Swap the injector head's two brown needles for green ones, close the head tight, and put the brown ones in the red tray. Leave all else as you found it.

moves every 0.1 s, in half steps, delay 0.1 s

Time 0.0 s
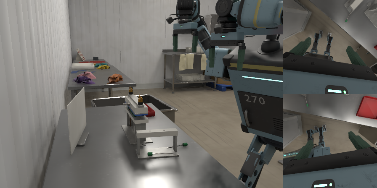C513 R556518549500600500438500578110e580483620 L583531482500600500439500579110e633494427

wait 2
R497500503498500500500
R494498507496502499500
R492498510494504501500
R486498515492506500500
R484498519490506500500e503522523
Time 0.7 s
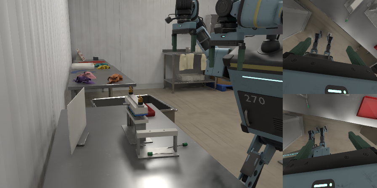C513 R554518552500600495440504580110e579486623 L583531482500600500439500579110e633494427

R480500524488506499500e502526527
R478500526488508499500e499534531
R476502527486508499500e495542532
R473506529482508498500e492550535
R471508530482508498500e488556536
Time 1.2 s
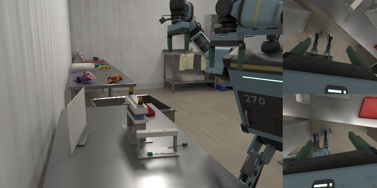C513 R548518558500598482445516582110e579496631 L583531481500600500439500579110e633494427

R467512530480506498500e485560531
R466518525480506498500e481566529
R465520521480504496500
R464524515480502496500
R464526506480500496500e465570509
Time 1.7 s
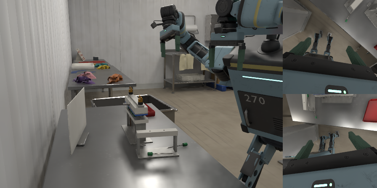C513 R538523565503593463450533580110e573514638 L583531482500600500439500579110e633494427

R464528496483500494500e459572501
R464530486485496495500e451566489
R464530476487494495500e449564483
R466526466488492497500e444558473
R469522454490490498500e441552462
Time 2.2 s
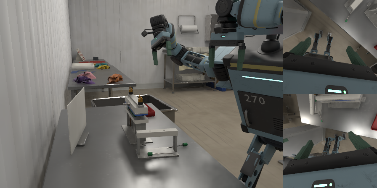C513 R529530560509586450448547572110e560532635 L583531482500600500439500579110e633494427

R471518445492486500500e438544454
R475514435494486501500e440532448 Le500500500
R481508428497486503500e440520440
R484504415501484504500e434508428
R490504408505484503500e437494423
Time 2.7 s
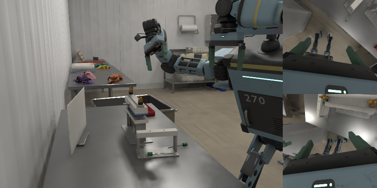C513 R523533542515584448439549562110e543540619 L583531482500600499439501579110e633494427

R494502407509486504500e446484421
R500502406512488503500e451478416
R504504407514492501500e459468415 Le502496500
R507512411518494500500e467464417 Le502500500
R510514418522498501500e477460419
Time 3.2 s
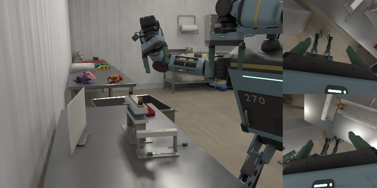C513 R523535518518590461432540562110e531533597 L583531482500600500439501579110e633494427

R510514424524500503500e483456420
R511514433521502505500e489460428
R509514439521504507500e495458431
R507514448521506507500e499462438
R506512454521506509500e504460444
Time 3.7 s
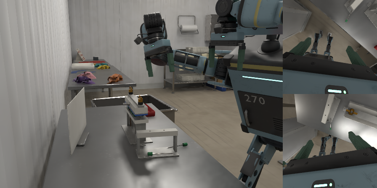C513 R525538500514597481432523570110e528521577 L583531482500600500439501579110e634493427

R504510462518508510500e505468448
R505508468516508510500e508468455
R504506472514506509500e509470459
R501504478512506509500e509476467
R500502484508504508500e508482475
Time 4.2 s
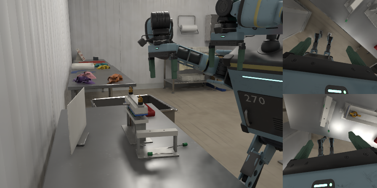C513 R526540491504600496436506577110e530513565 L583531482500600500439501579110e634494427

R501502488507504508500e506486481
R500500492505504505500e505490487
R499502496503502503500e504492493
hold
hold
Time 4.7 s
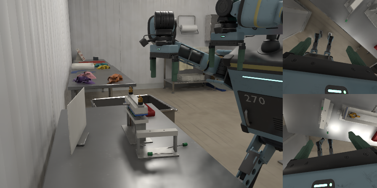C513 R526541489500600500438500578110e532511562 L583531482500600500439501579110e634494427

hold
B501498497
B503493490
B506486482
B509480474
R495502503 B511475467
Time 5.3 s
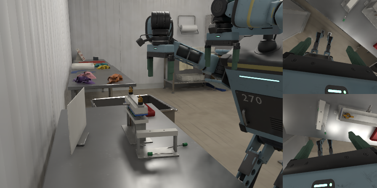C513 R520541498500600500442500581110e528511571 L576531488500600500442500582110e624494431

B512471461
B513468456
B514465453
B515464451
B515464451
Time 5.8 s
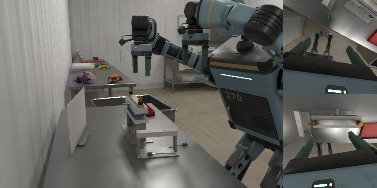C513 R500541532500600500456500590110e521511602 L554531513500600500457500590110e592494449

B515465452
B514467455
B513470459
B511473464
B509478471
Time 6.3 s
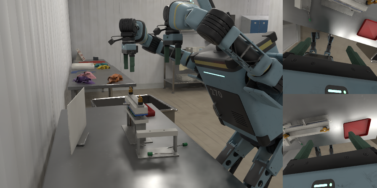C513 R486541568500600500471500596110e518511634 L536531540500600499472501596110e563494471

B507484478
B504490486
hold
hold
hold
